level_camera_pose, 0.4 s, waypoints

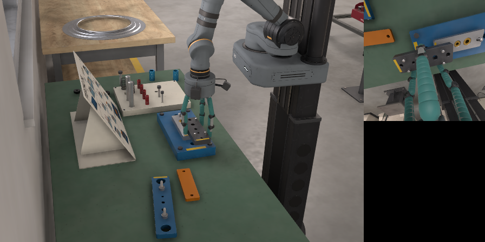R 63 779 1354, 1 100 -1, -72 1 69, 79. Base. Camera 879, 0 48 88, 100 -1 0
R516695588501600499428501569079 B500500500

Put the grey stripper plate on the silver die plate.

R509694611500600500428500569069
